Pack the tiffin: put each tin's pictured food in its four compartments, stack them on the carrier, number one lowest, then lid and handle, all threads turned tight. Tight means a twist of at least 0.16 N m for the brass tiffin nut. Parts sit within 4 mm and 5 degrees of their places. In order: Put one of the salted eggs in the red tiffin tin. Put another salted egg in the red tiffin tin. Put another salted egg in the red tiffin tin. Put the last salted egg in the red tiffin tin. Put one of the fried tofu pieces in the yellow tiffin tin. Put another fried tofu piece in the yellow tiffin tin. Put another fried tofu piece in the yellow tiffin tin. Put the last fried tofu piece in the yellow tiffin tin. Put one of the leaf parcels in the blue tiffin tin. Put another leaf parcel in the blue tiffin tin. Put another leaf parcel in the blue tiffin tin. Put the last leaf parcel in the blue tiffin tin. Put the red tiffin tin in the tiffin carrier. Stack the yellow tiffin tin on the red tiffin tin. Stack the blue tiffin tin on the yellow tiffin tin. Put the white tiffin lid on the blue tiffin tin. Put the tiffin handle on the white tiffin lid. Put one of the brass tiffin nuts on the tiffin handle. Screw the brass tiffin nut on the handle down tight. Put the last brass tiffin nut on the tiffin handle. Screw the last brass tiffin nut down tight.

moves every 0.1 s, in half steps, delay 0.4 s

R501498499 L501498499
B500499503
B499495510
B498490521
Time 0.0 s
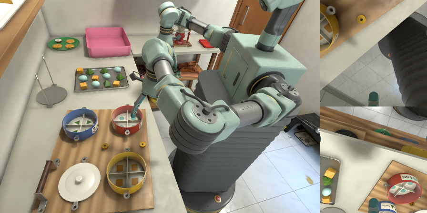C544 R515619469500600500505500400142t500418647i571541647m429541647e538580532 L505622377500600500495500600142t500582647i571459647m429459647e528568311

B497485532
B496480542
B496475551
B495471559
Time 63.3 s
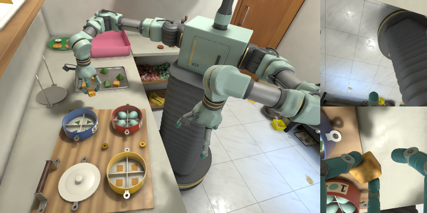C544 R427649426500600500546500589045t500473647i530518646m475515648e435586497 L548622348500600500413500548142t500582647i571459647m429459647e617568332

R566498384497486500500
R566498384497486500500
R566500384499486501500
R566500384500488500500
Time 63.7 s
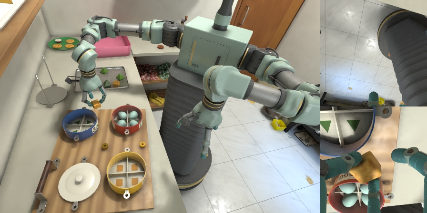C544 R439649405500600500539500592045t500473647i530518646m475515648e433588475 L548622348500600500413500548142t500582647i571459647m429459647e617568332

R565502386500488500500
R565504386500486500500
R565504386499486501500
R566504384499486501500
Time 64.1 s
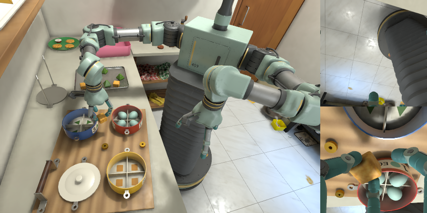C544 R450649383500600500531500595045t500473647i530518646m475515648e436590453 L548622348500600500413500548142t500582647i571459647m429459647e617568332

R566504387497488500500
R562504394497488500500
R555502406499490501500
R540500429499492501500
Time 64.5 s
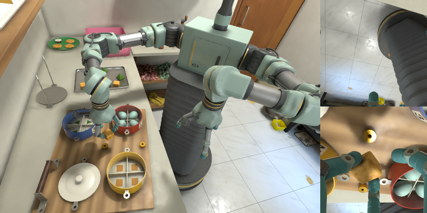C544 R460650365500600500524500597045t500473647i530518646m475515648e442590436 L548622348500600500413500548142t500582647i571459647m429459647e617568332

R528498451500494500500
R513498476
hold
hold
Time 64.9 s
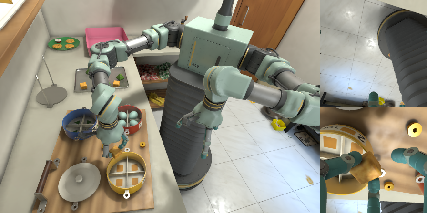C544 R472652344500600500516500599045t500473647i530518646m475515648e457590413 L548622347500600500413500548142t500582647i571459647m429459647e617568332

hold
hold
hold
R500498506
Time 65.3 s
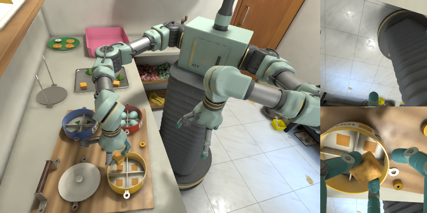C544 R473652340500600500515500599045t500473647i530518646m475515648e460590410 L548622348500600500413500549142t500582647i571459647m429459647e617568332

hold
hold
hold
R501512504500502500500
R503528506
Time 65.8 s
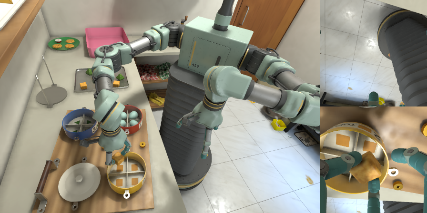C544 R473652341500600500515500599045t500473647i530518646m475515648e459590410 L548622347500600500413500548142t500582647i571459647m429459647e617568332

R504552507500504500500
R503564506
R503564506
R501554504
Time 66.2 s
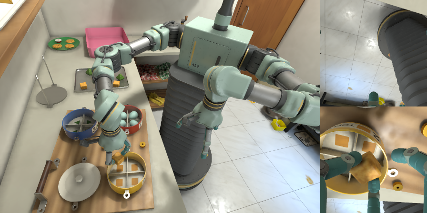C544 R473653341500600500515500599045t500473647i530518646m475515648e459590411 L548622348500600500413500548142t500582647i571459647m429459647e617568332

R500536503499500501500
R501520501
R501506501
hold
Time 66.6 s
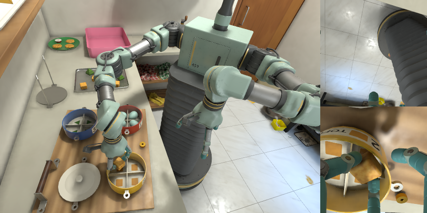C544 R473665342500600500517500599045t500473647i530518646m475515648e460597411 L548622347500600500413500548142t500582647i571459647m429459647e617568332

hold
Rt500497500m498501500
Rt500498499m497502500
Rt500498499
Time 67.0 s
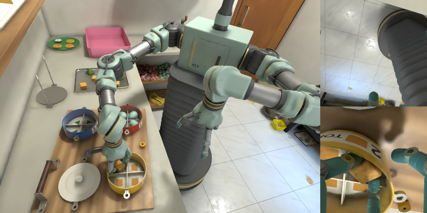C544 R473669342500600500517500599045t500473647i530518646m475515648e461600411 L548622348500600500413500549142t500582647i571459647m429459647e617568332

Rt500496500
Rm499500499
Rm498500499
Rt500499500
Rm499500499
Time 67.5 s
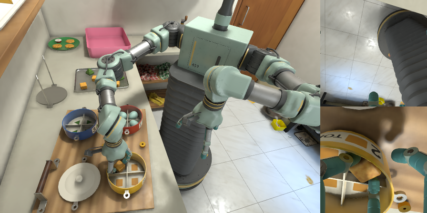C544 R473669342500600500517500599049t500471646i530518646m472517648e461600411 L548622348500600500413500548142t500582647i571459647m429459647e617568332

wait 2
R501490504
R501480504
R500458506
R498440507
R490426521500498500500
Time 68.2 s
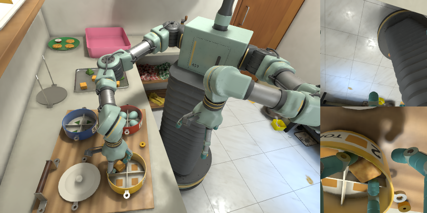C544 R473669342500600500517500599052t500468646i530518646m471517647e461600411 L548622348500600500413500548142t500582647i571459647m429459647e617568332

R481426541500494500500
R463442566500492500500
R450460587500488500500
R441478603501486499500
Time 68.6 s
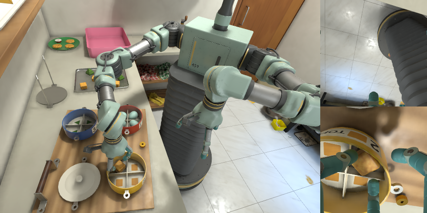C544 R473663342500600500517500599052t500468646i530518646m471517647e459597412 L548622347500600500413500548142t500582647i571459647m429459647e617568332

R437484610501484499500
R437488613501484499500
R437488613500484500500
R438490612500484500500
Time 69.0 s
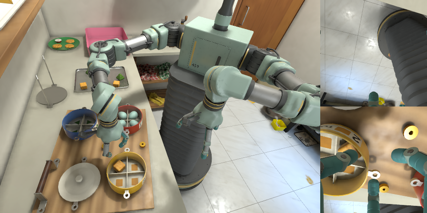C544 R466652354499600499511501599052t500468646i530518646m471517647e447589426 L548622348500600500413500548142t500582647i571459647m429459647e617568332

R438494612500486500500
R438496612503486500500
R438498612503484500500
R437498610500484500500
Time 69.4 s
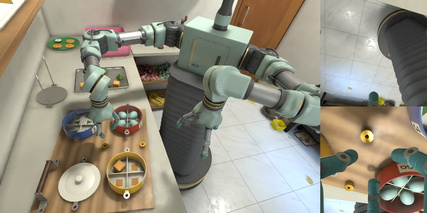C544 R454650374500600499501501600052t500468646i530518646m471517647e437587446 L548622348500600500413500548142t500582647i571459647m429459647e617568332

R437498610500484500500
R437498613500484500500
R438498612501484501500
R438500612500484500500
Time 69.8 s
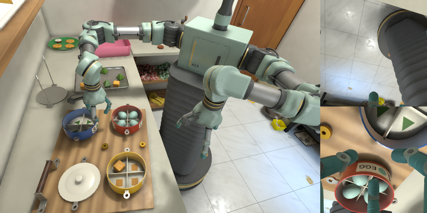C544 R444650392500600500493500600052t500468646i530518646m471517647e434586462 L548622348500600500413500548142t500582647i571459647m429459647e617568332

R439500610500484500500
R438502612500486500500
R438502612501486501500
R437506610501484501500
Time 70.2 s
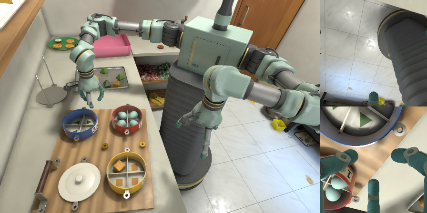C544 R432650413500600499482501598052t500468646i530518646m471517647e433585484 L548622348500600500413500549142t500582647i571459647m429459647e617568332

R437508610501484501500
R438510609500484500500
R439508610500484500500
R444506601500486500500
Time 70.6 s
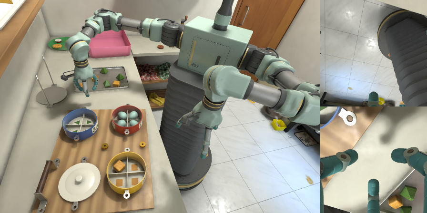C544 R420651433500600499473501596052t500468646i530518646m471517647e437585502 L548622348500600500413500549142t500582647i571459647m429459647e617568332

R450506589501488501500
R464504567501490501500
R476502548
R488500525500496500500
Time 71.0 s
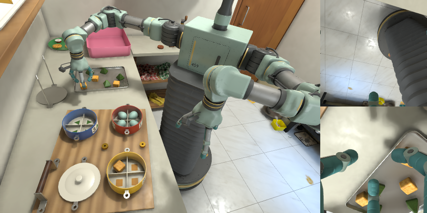C544 R407653455500600499462501593052t500468646i530518646m471517647e443584518 L548622348500600500413500548142t500582647i571459647m429459647e617568332

hold
hold
hold
hold
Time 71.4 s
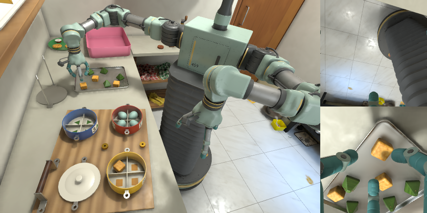C544 R400654467500600500457500590052t500468646i530518646m471517647e445584521 L548622348500600500413500549142t500582647i571459647m429459647e617568332

hold
R504496499
R506494497
hold
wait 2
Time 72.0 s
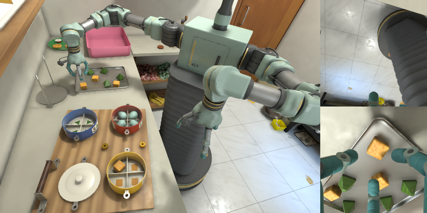C544 R400655468500600500457500590052t500468646i530518646m471517647e445584521 L548622348500600500413500548142t500582647i571459647m429459647e617568332

R503514500t500497500m498501500
R503534500501502501500
R504560502
R503572500
R504572502500502500500
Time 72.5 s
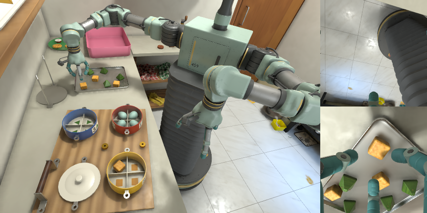C544 R400654467500600500457500590052t500467646i530518646m471517647e445584521 L548622348500600500413500548142t500582647i571459647m429459647e617568332

R503558500
R503538500
R503520500
hold
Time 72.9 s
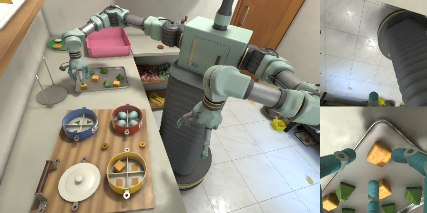C544 R401664467500600501458499591055t500465646i530518646m469518647e444585519 L548622348500600500413500549142t500582647i571459647m429459647e617568332

R504500502
hold
hold
R501496501
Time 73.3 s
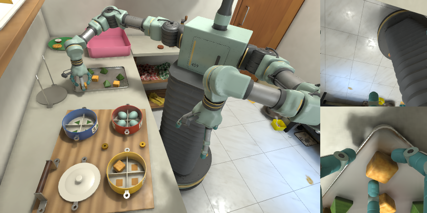C544 R401673467500600500458500591055t500465646i530518646m469518647e443586517 L548622348500600500413500549142t500582647i571459647m429459647e617568332

Ri498499501m502499501
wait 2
Ri498499501m502499501
Ri498499501
Rm502499500
Ri498499500m503498500
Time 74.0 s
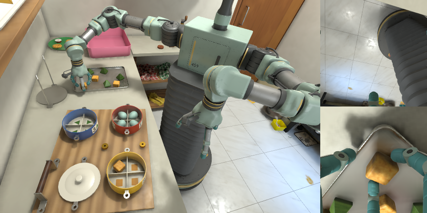C544 R401673467500600500458500591053t500465646i529517647m470517648e443586517 L548622348500600500413500548142t500582647i571459647m429459647e617568332

Ri498498500
Ri498498500m503499500
Ri498498500m503498500
Ri497499500
Rm504498499
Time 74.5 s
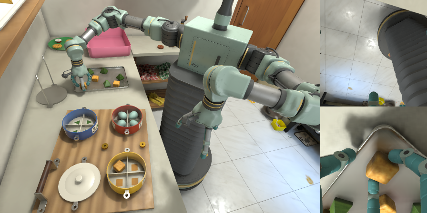C544 R401673467500600500458500591049t500465646i527516648m473515648e443586517 L548622348500600500413500548142t500582647i571459647m429459647e617568332

Ri497500500m504499499
hold
R503496500
R503490500m503500500
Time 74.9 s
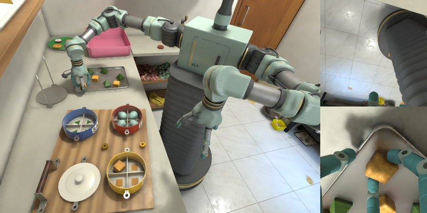C544 R401673467500600500458500591047t500465646i526514648m475514648e443586517 L548622348500600500413500549142t500582647i571459647m429459647e617568332

R503478500
R501456501
R503434500
R509416489499504501500
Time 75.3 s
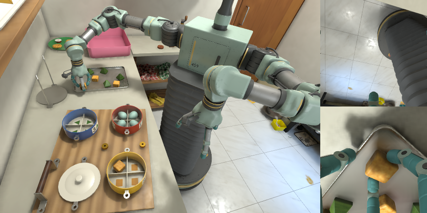C544 R401673467500600500458500591046t500465646i526514648m475514648e443586517 L548622348500600500413500548142t500582647i571459647m429459647e617568332

R518412472500508500500
R528426445500514500500
R537444420500518500500
R548466399500522500500 L503498500
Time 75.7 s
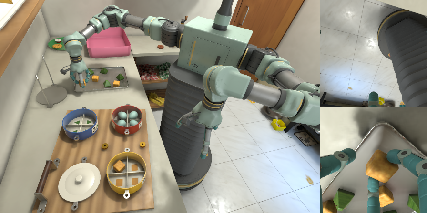C544 R401665467500600500459500591046t500465646i526515649m476514649e444585519 L548622348500600500413500549142t500582647i571459647m429459647e617568332

R554476388500526500500
R556482382500528500500
R556484382500528500500e468500409 Le496500501
R556488382500528500500
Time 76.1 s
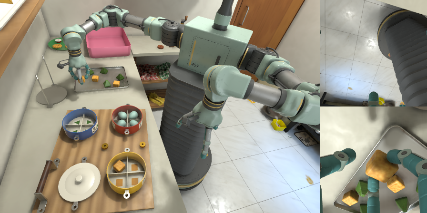C544 R405653457499600500467500594046t500465646i525515649m476514649e443584517 L548622348500600500413500548142t500582647i571459647m429459647e617568332

R556488382500528500500
R556492382500530500500
R556494382500530500500
R556496382500530500500
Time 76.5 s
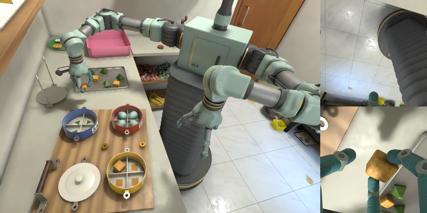C544 R415650435500600500483500599046t500465646i525515648m476514649e438585504 L548622348500600500413500548142t500582647i571459647m429459647e617568332

R558496381499528499500
R558496381497528500500
R556496382499528501500
R556498382499528501500
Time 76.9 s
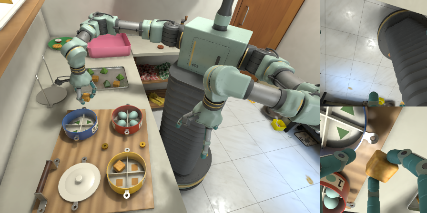C544 R426649411500600501504499600046t500465646i525515648m476514649e433585481 L548622348500600500413500548142t500582647i571459647m429459647e617568332

R556498382500528500500
R556502382500528500500
R556504382499528501500
R556506382499528501500
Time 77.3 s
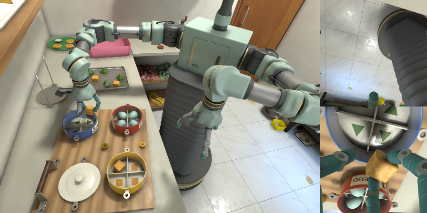C544 R434649391500600500520500598046t500465646i525515648m476514649e433586465 L548622348500600500413500548142t500582647i571459647m429459647e617568332

R556506385499528501500
R552506392499526501500
R547506405499524501500
R536504427499518501500
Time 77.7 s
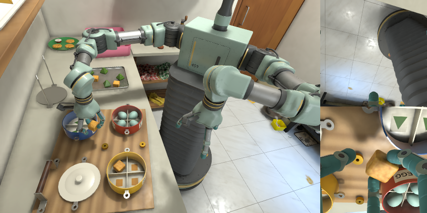C544 R445651367500600500539500592046t500465646i525515648m476514649e441588437 L548622348500600500413500549142t500582647i571459647m429459647e617568332

R525502451500512500500
R512498478
hold
R501496501497502500500
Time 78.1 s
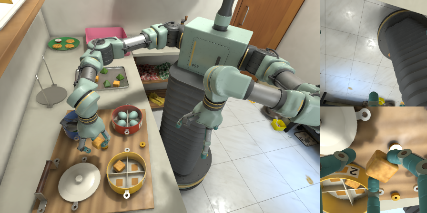C544 R454652348500600500553500585046t500465646i525515648m476514649e452590419 L548622347500600500413500549142t500582647i571459647m429459647e617568332

hold
hold
hold
hold
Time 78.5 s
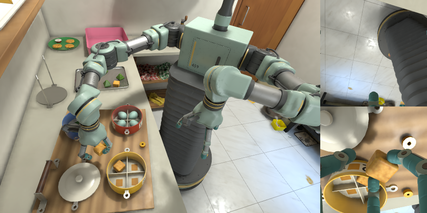C544 R455653345500600501555499584046t500465646i525515648m476514649e454590416 L548622348500600500413500549142t500582647i571459647m429459647e617568332

hold
R500496506
hold
R498498504
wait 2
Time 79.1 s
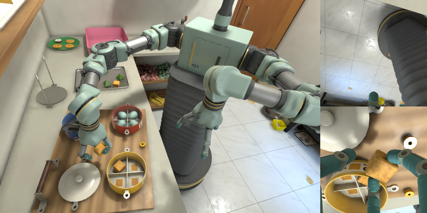C544 R455653345500600500555500583046t500465646i525515648m476514649e454590416 L548622348500600500413500548142t500582647i571459647m429459647e617568332

R503496503
R503496503501500501500
B501503499
B505513496
